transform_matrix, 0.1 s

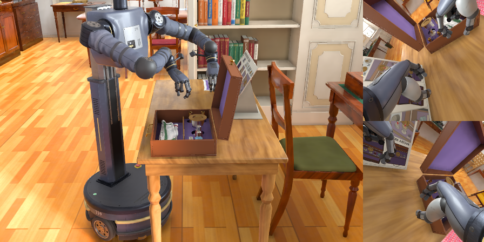R 375 57 121, 1 0 -100, 99 -17 1, 36, tips 15 21 124, 24 72 125, 7 73 125, -10 40 66, -22 39 60. L 442 236 118, 0 0 -100, -68 73 0, 36, tips 15 -21 125, 24 -72 125, 7 -72 125, -10 -40 66, -21 -39 60. Base. Camera 1396 -1453 742, -52 76 -39, 83 56 -2
right matrix: 0.169 0.986 0.005 0.375 0.986 -0.169 0.000 0.057 0.001 0.005 -1.000 0.121; gripper: 0.036; thumb: 0.015 0.021 0.124; index: 0.024 0.072 0.125; middle: 0.007 0.073 0.125; ring: -0.010 0.040 0.066; little: -0.022 0.039 0.060
left matrix: -0.733 -0.680 0.000 0.442 -0.680 0.733 0.002 0.236 -0.001 0.002 -1.000 0.118; gripper: 0.036; thumb: 0.015 -0.021 0.125; index: 0.024 -0.072 0.125; middle: 0.007 -0.072 0.125; ring: -0.010 -0.040 0.066; little: -0.021 -0.039 0.060
base: 0.000 0.000 0.000

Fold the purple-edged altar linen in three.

right matrix: 0.220 0.975 0.005 0.371 0.975 -0.220 0.000 0.068 0.001 0.005 -1.000 0.119; ring: -0.010 0.040 0.067; little: -0.021 0.039 0.060
left matrix: -0.733 -0.680 0.000 0.442 -0.680 0.733 0.002 0.236 -0.002 0.002 -1.000 0.118; middle: 0.006 -0.072 0.125
